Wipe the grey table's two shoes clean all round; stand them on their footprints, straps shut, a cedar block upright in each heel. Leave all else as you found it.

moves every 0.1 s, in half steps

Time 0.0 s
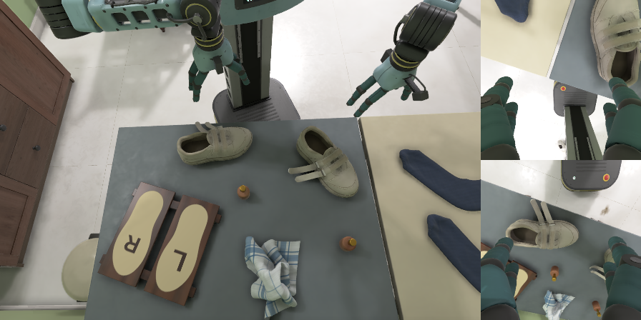C567 R482637357500600500594500534112t519434631i519566631m481566631r481434631e408595374 L583652350500600500406500467112t519566631i519434631m481434631r481566631e620605416

R500498503 L500498503
B503498497
B511494489
B523487479
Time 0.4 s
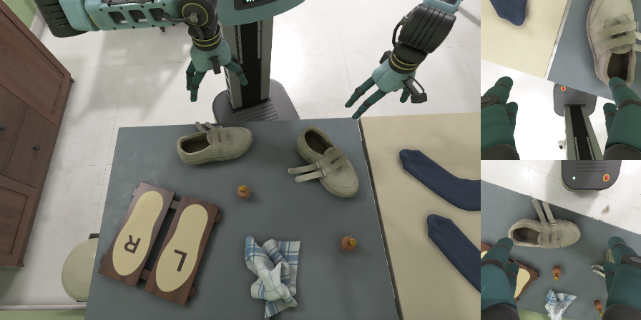C567 R480636355500600500595500532112t519434631i519566631m481566631r481434631e407595374 L580651346500600500405500468112t519566631i519434631m481434631r481566631e619605413

R498504494 B534481469
B543475460
B549472454
B553469450
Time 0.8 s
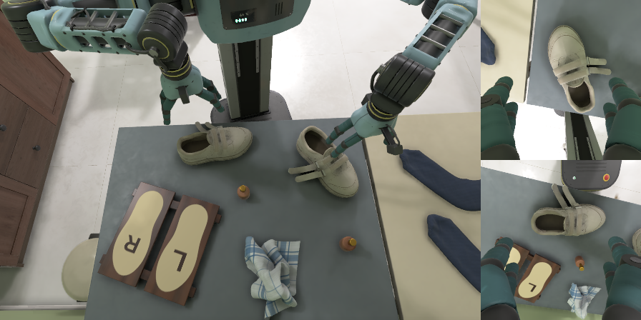C567 R466637339500600500598500522112t519434631i519566631m481566631r481434631e395595366 L565652321500600500402500478112t519566631i519434631m481434631r481566631e610606382

L498498504 B553468449
B551469451
B547472455
B541477462
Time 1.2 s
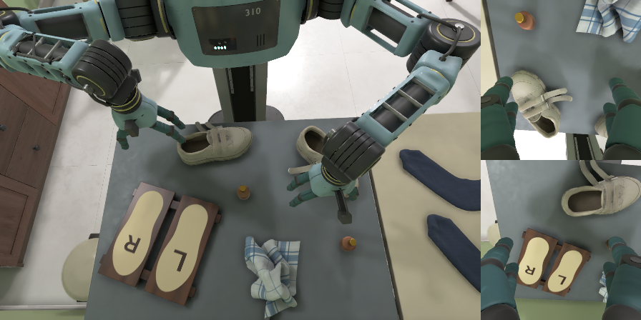C567 R442637320500600500600500507112t519434631i519566631m481566631r481434631e378595358 L537652286500600500400500493112t519566631i519434631m481434631r481566631e593605344

B532482470
B521488480
B510495491
hold
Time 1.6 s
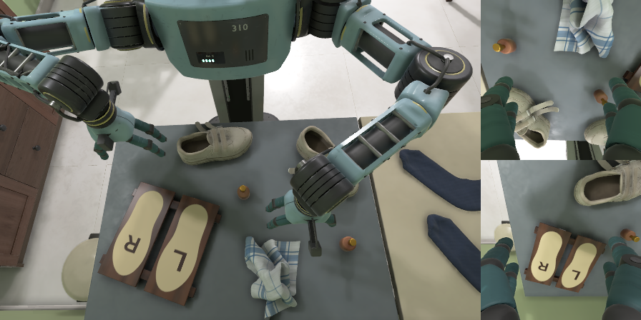C567 R433637315500600500600500502112t519434631i519566631m481566631r481434631e370595356 L527652277501600500400501498112t519566631i519434631m481434631r481566631e584605328

hold
hold
hold
hold
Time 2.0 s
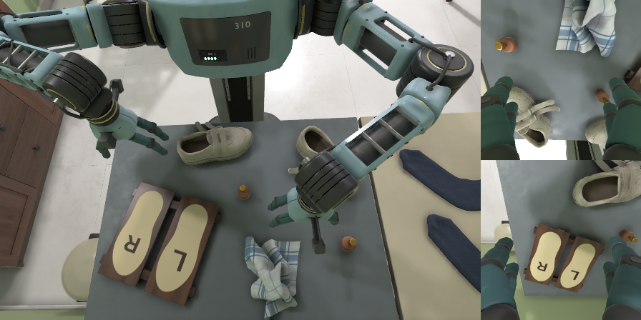C567 R434637316500600500600500502112t519434631i519566631m481566631r481434631e370595355 L528652277500600500400500498112t519566631i519434631m481434631r481566631e584606328

hold
hold
hold
hold
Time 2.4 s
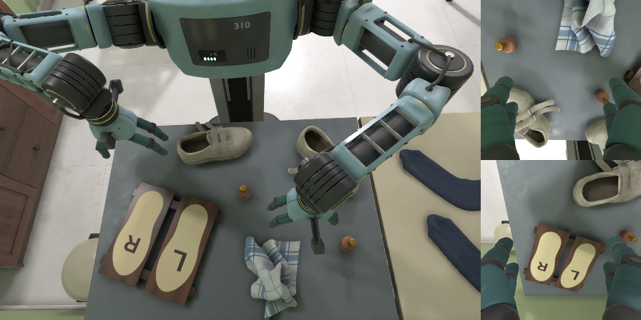C567 R434637316500600500600500502112t519434631i519566631m481566631r481434631e370595355 L528652277500600500400500498112t519566631i519434631m481434631r481566631e584605328

hold
Rt500511500i500490500m500490500r500510500 L486508481496492501500t500489500i500511500m500511500r500489500
Rt500512500i500488500m500488500r500512500 L471518457488484501500t500488500i500512500m500512500r500488500
Rt500511500i500489500m500489500r500511500 L449530423481472501500t500489500i500511500m500511500r500489500
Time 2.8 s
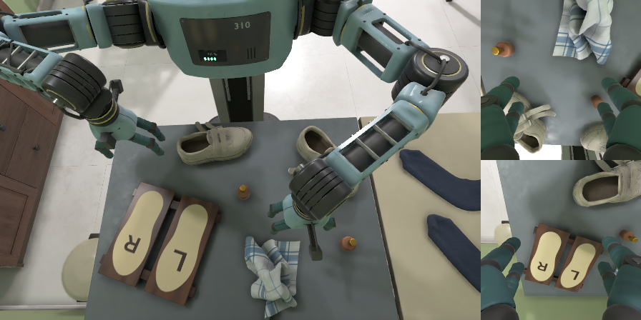C567 R434637316500600500600500502096t519445631i519556632m481556632r481444632e370595355 L525653273500600497400500493096t519555631i519444631m481444631r481556631e582606327

Rt500511499i500490499m500490499r500510499 L434542402475464503500t500489500i500511500m500511500r500489500
Rt500511500i500490500m500490500r500510500 L427556392474460504500t500489500i500511500m500511500r500489500
Rt500511500i500489500m500489500r500511500 L432570399472462506500t500489500i500511500m500511500r500489500
Rt500512500i500489500m500489500r500511500 L451576429479472505500t500489500i500510500m500511500r500489500
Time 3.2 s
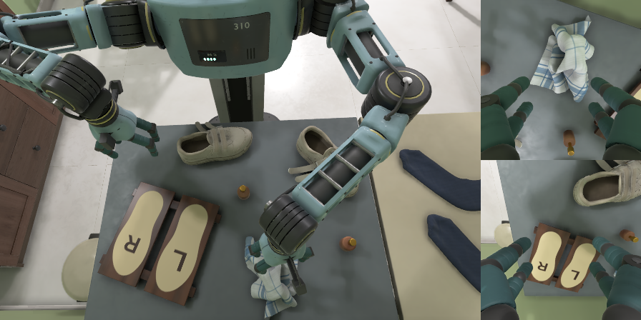C567 R434637315500600500600500502074t519456631i519546631m481546631r481454631e370595355 L514661256500599485404496474073t519544631i519454632m481454632r481546631e567609320

Rt500511500i500489500m500489500r500511500 L475576462485484503500t500490500i500511500m500511500r500489500
Rt500510500i500489500m500489500r500511500 L492554486t500496500i500504500m500504500r500496500
Rt500505500i500490500m500490500r500510500 L500528497t500497500i500504500m500504500r500496500
Rt500503500i500495500m500495500r500505500 Lt500497499i500503499m500503499r500497499
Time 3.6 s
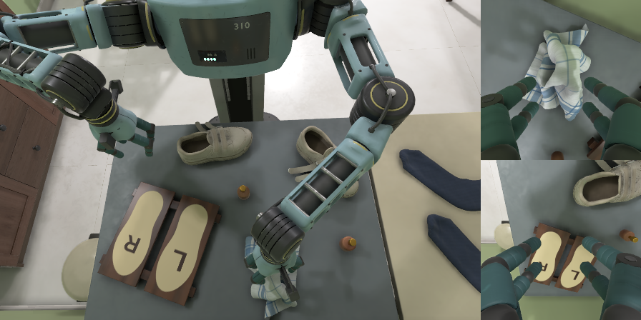C567 R434637315500600500600500502048t519469631i519532631m481532631r481468631e370595355 L511672251500598480406493467056t519535631i519463632m481463632r481537632e562614319

Rt500503499i500496499m500496499r500504499 Lt500490498i500515498m500515498r500485498
Rt500509498i500489497m500489497r500511497 Lt500496499i500506499m500506499r500494499
Rt500501500i500499500m500499500r500501500 Lt500503500i500499500m500499500r500501500
Rt500497501 Lt500505501
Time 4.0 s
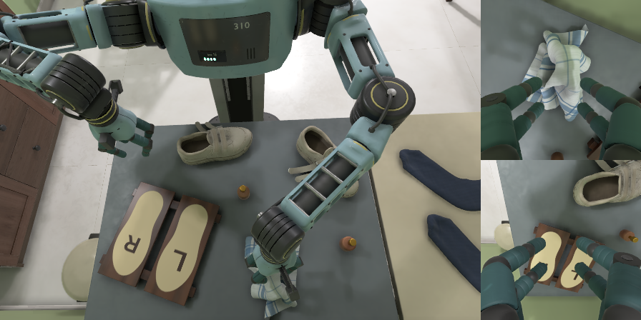C567 R434637315500600500600500502038t519473631i519527630m481527630r481473630e370595355 L511672251500598479406493467047t519532630i519469631m481469631r481531631e563614319

Ri500504501m500504501r500496501
R504498505t500498500 L504498505
hold
hold
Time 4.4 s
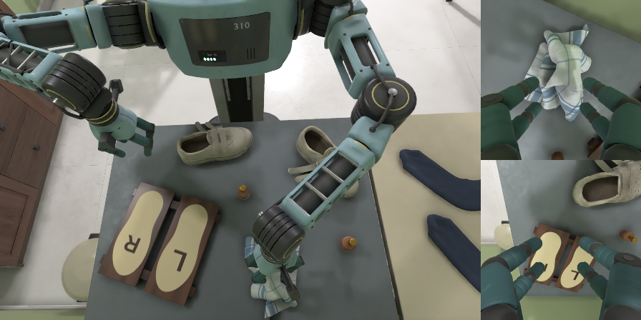C567 R434637316500600500600500502044t519470631i519530631m481530631r481470631e370595355 L511672251500598479406493467052t519534631i519466631m481467631r481534631e563614319

hold
hold
L499522498
L498544494
L497560490
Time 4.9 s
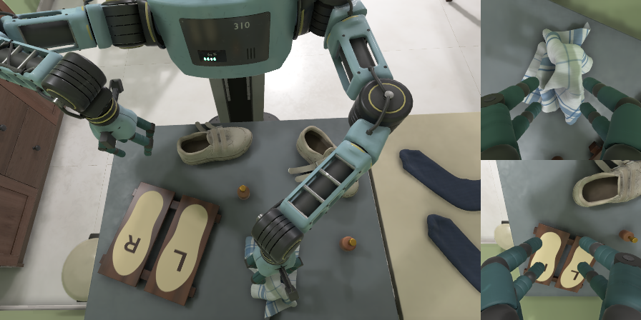C567 R434637316500600500600500502044t519470631i519530631m481530631r481470631e370595355 L511676251500598479406493467052t519534631i519466631m481466631r481534631e562615319

L499560488
L500554490
L501550492
L503546493
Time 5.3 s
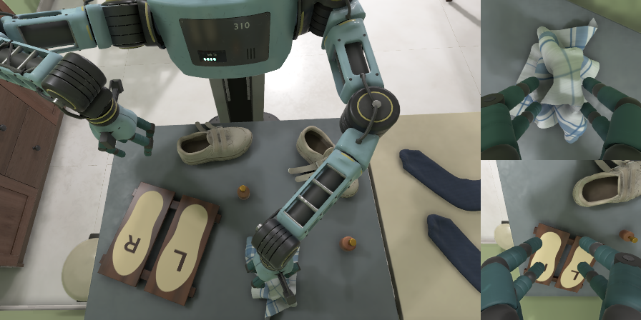C567 R434637316500600500600500502044t519470631i519530631m481530631r481470631e370595355 L511686248500598480406493467052t519534631i519466631m481466631r481534631e559620319

L503542493
L502530496
hold
hold
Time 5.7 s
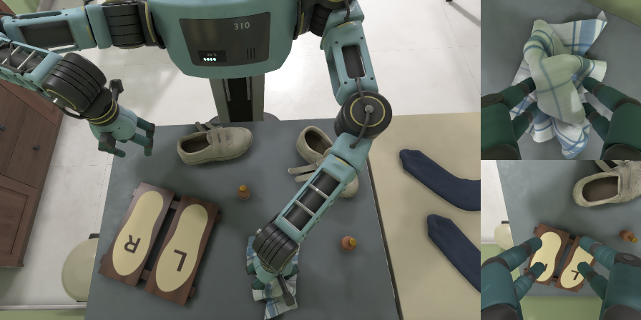C567 R434637316500600500600500502044t519470631i519530631m481530631r481470631e370595355 L511691247500598479406493467052t519534631i519466631m481466631r481534631e557623319

hold
Lt500495500i500505500m500505500r500495500
hold
Lt500495500i500505500m500505500r500495500
Lt500495500i500505500m500505500r500495500
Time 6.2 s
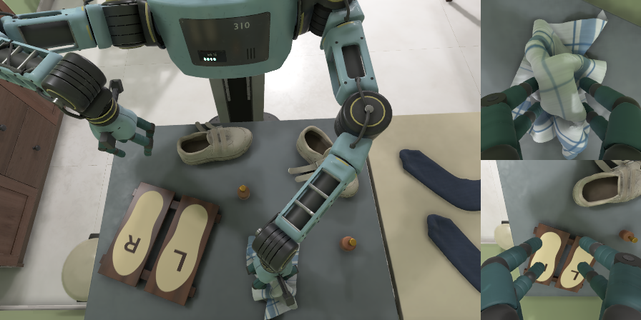C567 R434637316500600500600500502044t519470631i519530631m481530631r481470631e370595355 L511691247500598479406493467043t519529631i519470631m481470631r481530631e557623319

Lt500495500i500505500m500505500r500495500
Lt500495500i500505500m500505500r500495500
Lt500495500i500505500m500505500r500495500
Lt500495500i500505500m500505500r500495500
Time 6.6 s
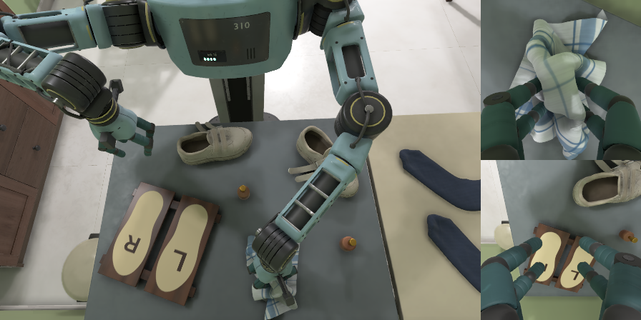C567 R434637316500600500600500502044t519470631i519530631m481530631r481470631e370595355 L511691247500598479406493467031t519523631i519476631m481476631r481524631e557623319

Lt500495500i500505500m500505500r500495500
Lt500495500i500505500m500505500r500495500
Lt500495500i500505500m500505500r500495500
Lt500495500i500505500m500505500r500495500
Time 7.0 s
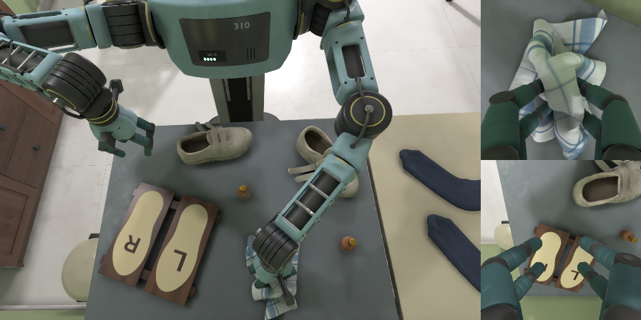C567 R434637316500600500600500502044t519470631i519530631m481530631r481470631e370595355 L511691247500598479406493467019t519517631i519482631m481482631r481518631e557623319

Lt500495500i500505500m500505500r500495500
Lt500495500i500505500m500505500r500495500
Lt500495500i500505500m500505500r500495500
Lt500495500i500505500m500505500r500495500
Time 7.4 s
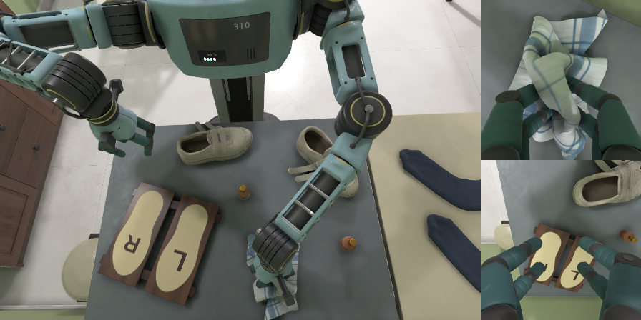C567 R434637316500600500600500502044t519470631i519530631m481530631r481470631e370595355 L511691247500598479406493467007t519510631i519487631m481487631r481513631e557623319

Lt500495500i500505500m500505500r500495500
Lt500495500i500505500m500505500r500495500
Lt500495500i500505500m500505500r500495500
Lt500494500i500506500m500505500r500495500
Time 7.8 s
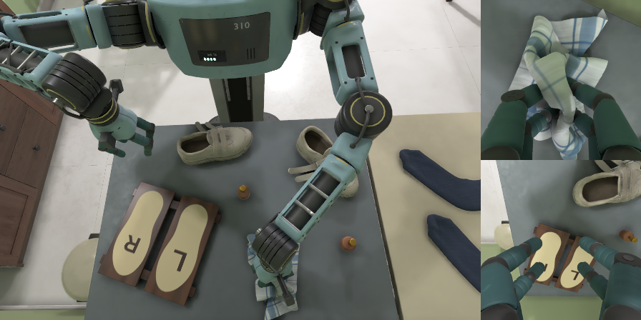C567 R434637316500600500600500502044t519470631i519530631m481530631r481470631e370595355 L511691247500598479406493467000t519506632i519490632m481492631r481508631e557623319

Lt500494499i500507499m500506500r500494500
Lt500497498i500503498m500507499r500493499
Lt500491496i500512495m500510496r500490496
Lt500480489i500527485m500525485r500475485
Lt500472483i500538474m500537473r500463473
Lt500469479i500542468m500540467r500460467
Lm500540468r500460468
hold
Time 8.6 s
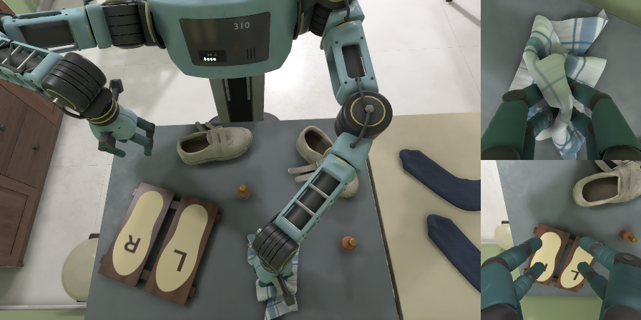C567 R434637316500600500600500502044t519470631i519530631m481530631r481470631e370595355 L511690247500598479406493467000t519505632i519491632m481493633r481507632e557623319

hold
hold
hold
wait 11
L501494502
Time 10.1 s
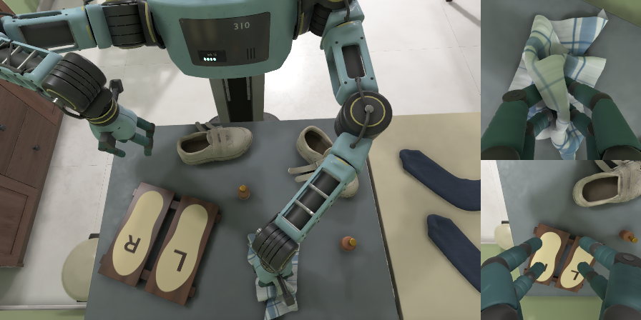C567 R434637316500600500600500502044t519470631i519530631m481530631r481470631e370595355 L511691247500598479406493467000t519505632i519491632m481493633r481507632e557623319

L501476502
L503452500
L504430502
L502414503
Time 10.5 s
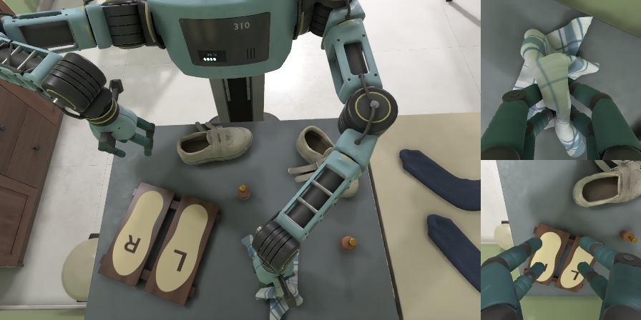C567 R434637316500600500600500502044t519470631i519530631m481530631r481470631e370595355 L511683247500598479406493467000t519505632i519491632m481493633r481507632e558620319

L502392503
L502374506
L501362529
L501364553
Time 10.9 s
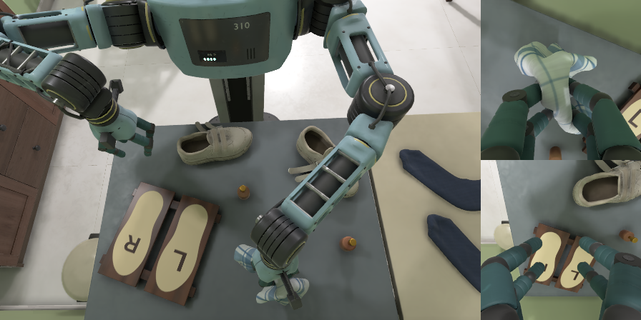C567 R434637316500600500600500502044t519470631i519530631m481530631r481470631e370595355 L511665248500598479406493467000t519505632i519491632m481493633r481507632e561611319

L502368575
L503378582
L503398572
L502422558
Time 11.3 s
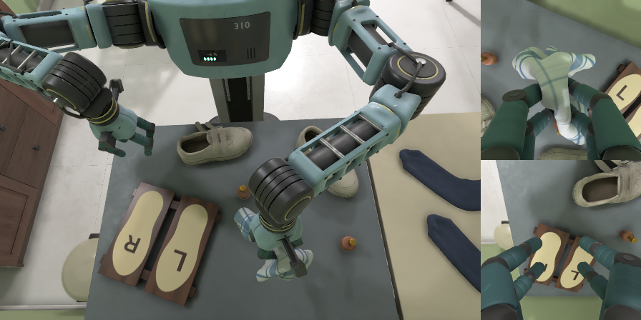C567 R434637316500600500600500502044t519470631i519530631m481530631r481470631e370595355 L511642262500598478406493468000t519505632i519491632m481493633r481507632e569602322

L501454536
hold
L502494506
hold
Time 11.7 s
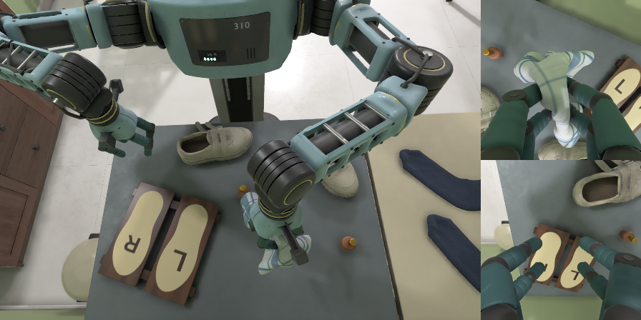C567 R434637316500600500600500502044t519470631i519530631m481530631r481470631e370595355 L511638265500598479406493467000t519505632i519491632m481493633r481507632e570599323

hold
hold
hold
hold
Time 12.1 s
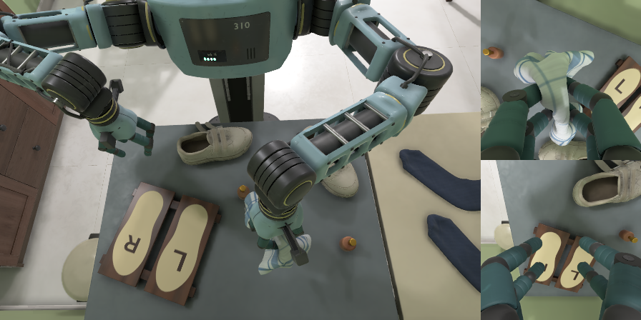C567 R434637316500600500600500502044t519470631i519530631m481530631r481470631e370595355 L511638265500598479406493467000t519505632i519491632m481493633r481507632e570599323

hold
hold
hold
hold
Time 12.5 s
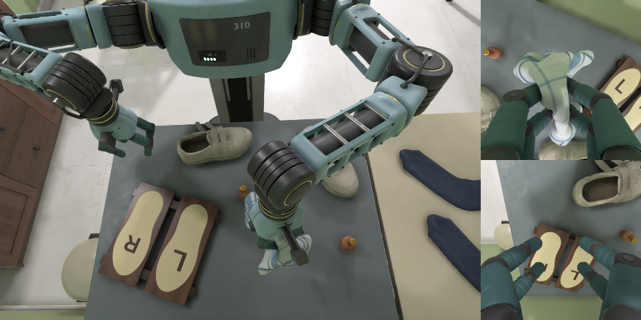C567 R434637316500600500600500502044t519470631i519530631m481530631r481470631e370595355 L511638265500598479406493467000t519505632i519491632m481493633r481507632e570599323

B497501501
B489504507
B475507514
B461511522
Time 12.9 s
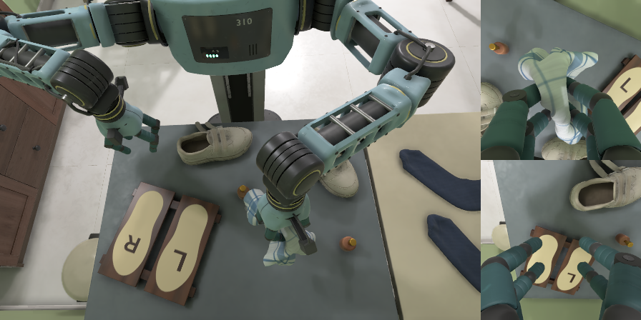C567 R437638318500600501600500504044t519470631i519530631m481530631r481470631e372595358 L514638268501598480406494466000t519505632i519491632m481493633r481507632e573599329

B450514528
B443517533
B439517535
B440517535
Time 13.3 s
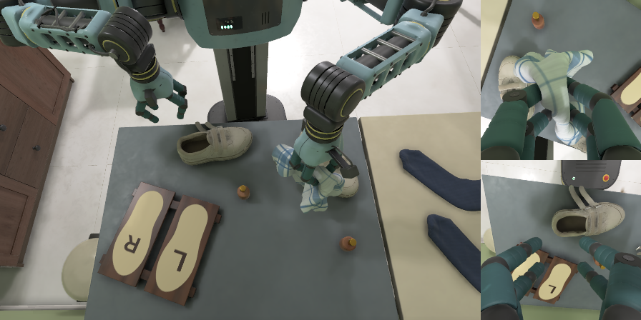C567 R453637341500600500599500514044t519470631i519530631m481530631r481470631e382595370 L535638300503598479410493456000t519505632i519491632m481493633r481507632e585599360

B444516533
L497500500 B451514529
B461511522
B474508515
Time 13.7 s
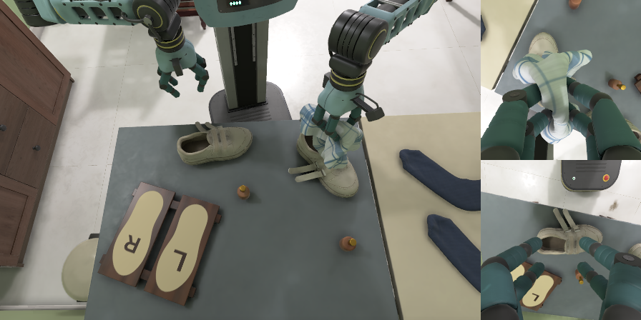C567 R463637358500600500598500522044t519470631i519530631m481530631r481470631e391595382 L547637323504598479414493450000t519505632i519491632m481493633r481507632e593599389

B488504507
hold
hold
hold
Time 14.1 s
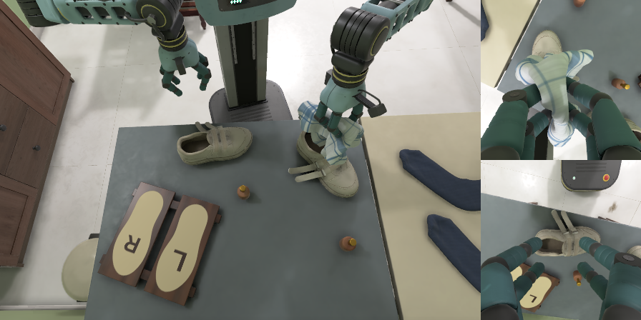C567 R463638358500600501598500522044t519470631i519530631m481530631r481470631e392595384 L548638323504598480414493449000t519505632i519491632m481493633r481507632e594599393

hold
hold
hold
hold
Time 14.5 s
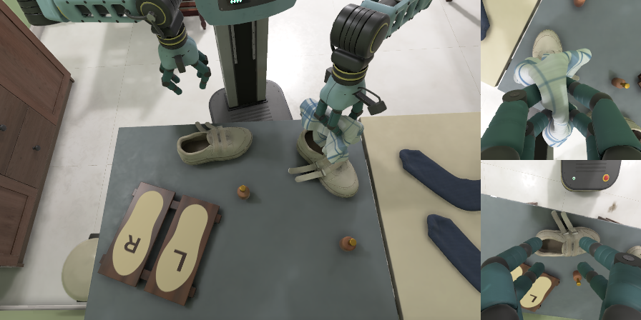C567 R463637359500600500598500522044t519470631i519530631m481530631r481470631e392595384 L548638324504598480414493449000t519505632i519491632m481493633r481507632e594599393

hold
hold
R501508494500484500500
R500518483500468500500
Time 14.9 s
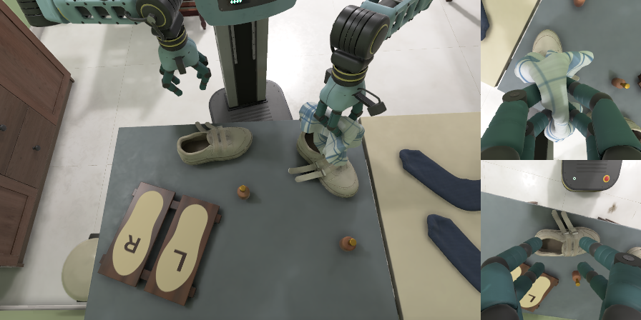C567 R463637358500600500597500524044t519470631i519530631m481530631r481470631e392595384 L548638324504598480414493449000t519505632i519491632m481493633r481507632e594599393

R497534465500444500500
R495546452500426500500
R495554445500412500500
R497558441497406500500e512514482
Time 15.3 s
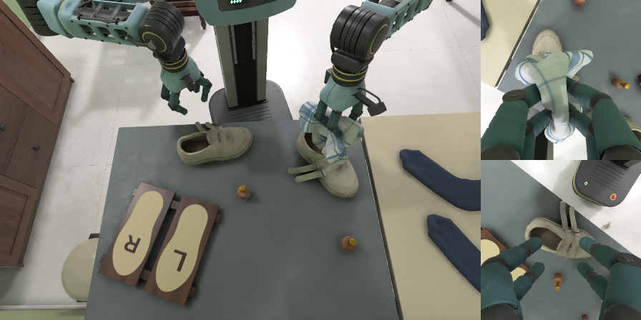C567 R462646350500600501577499564044t519470631i519530631m481530631r481470631e393598382 L548638324504598480414493449000t519505632i519491632m481493633r481507632e594599393

R497558441497404500500
R495558439497404500500
R495558439497402500500
R494562437497402500500
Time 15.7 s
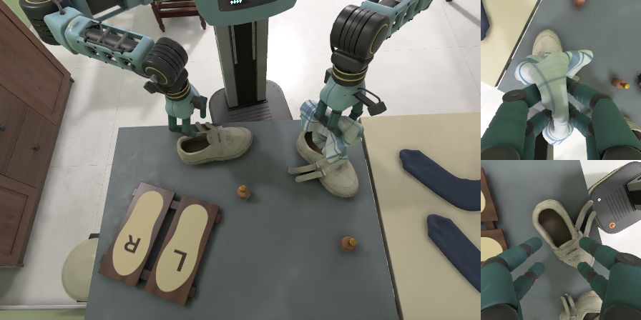C567 R462656339500600501530499595044t519470631i519530631m481530631r481470631e396600378 L548638324504598480414493449000t519505632i519491632m481493633r481507632e594599393

R495568439497404500500
R495572445498412501500e523518474
R495574459498434501500e519514479
R498570474497458500500
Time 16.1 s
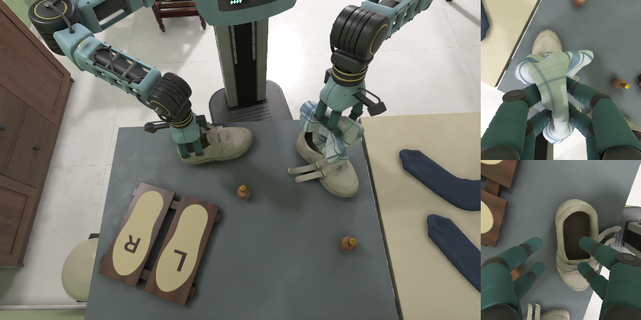C567 R461668330500600501483499599044t519470631i519530631m481530631r481470631e399604374 L548638324504598480414493449000t519505632i519491632m481493633r481507632e594599393

R500550490497480500500
hold
hold
hold
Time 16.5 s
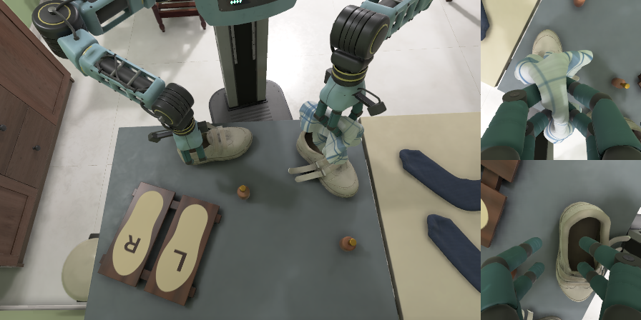C567 R461673329500600500477500597044t519470631i519530631m481530631r481470631e400605373 L548638324504598480414493449000t519505632i519491632m481493633r481507632e594599393

hold
hold
hold
hold
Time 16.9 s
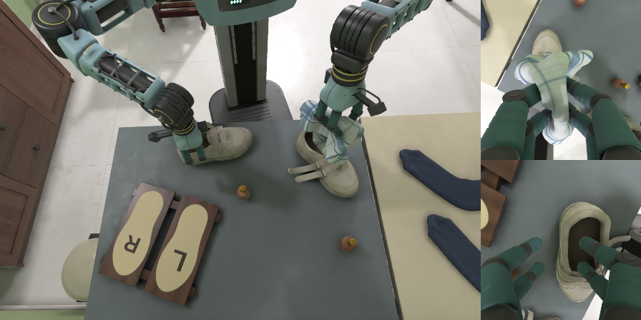C567 R461673329500600500477500597044t519470631i519530631m481530631r481470631e400605373 L548638324504598480414493449000t519505632i519491632m481493633r481507632e594599393

R498516504t500502500i500498500m500498500r500502500
R498532504t500505500i500495500m500495500r500505500
R498544504
R500546503t500505500i500495500m500495500r500505500
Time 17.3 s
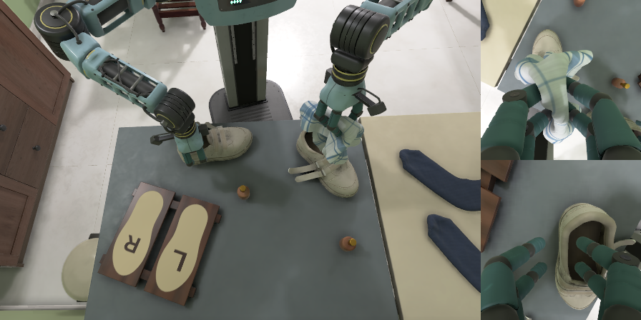C567 R461678329500600500477500597036t519474631i519526631m481526631r481474631e400607373 L548638324504598480414493449000t519505632i519491632m481493633r481507632e594599393

R500544503t500505500i500495500m500495500r500505500
R500540503t500505500i500495500m500495500r500505500
R500526503t500505500i500495500m500495500r500505500
Rt500505500i500495500m500495500r500505500
